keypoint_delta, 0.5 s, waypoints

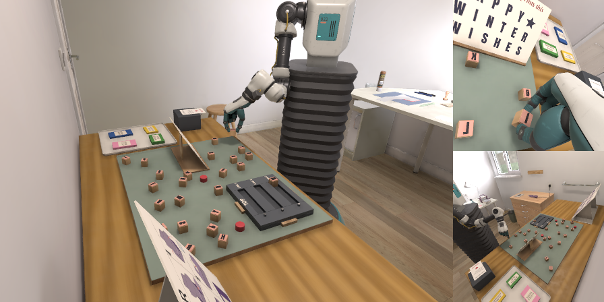R 34 445 1118, 0 100 0, -100 0 9, 9, tips 15 30 124, 15 63 125, 6 45 63, -10 42 56, -22 42 51. Base. Camera 534, 1 44 90, 100 -2 0

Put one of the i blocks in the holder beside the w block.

R501499503491499499509499498t502513496i502487496m500500500r499501499l500500500 B532485553
